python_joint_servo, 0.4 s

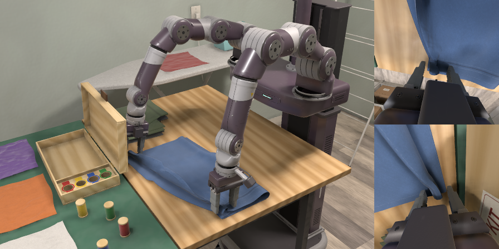R joints -2 70 -2 78 -1 21 -87, 597 -168 834, 21 0 -98, 98 0 21, 53. L joints 11 51 20 90 3 15 -104, 480 270 831, 8 0 -100, -100 0 -8, 56. Torso joints 755. Base. Camera 1006 1015 1615, -42 -77 -48, -86 50 -4
right.servo_j([-0.041, 1.218, -0.031, 1.368, -0.010, 0.375, -1.521])
right.gripper.move(0.053)
left.servo_j([0.198, 0.883, 0.350, 1.568, 0.055, 0.257, -1.820])
left.gripper.move(0.056)
torso.move(0.755)
base.move(0.000, 0.000, 0.000)

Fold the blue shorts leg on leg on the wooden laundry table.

right.servo_j([-0.041, 1.214, -0.022, 1.377, -0.014, 0.312, -1.517])
right.gripper.move(0.048)
left.servo_j([0.198, 0.878, 0.365, 1.563, 0.127, 0.199, -1.890])
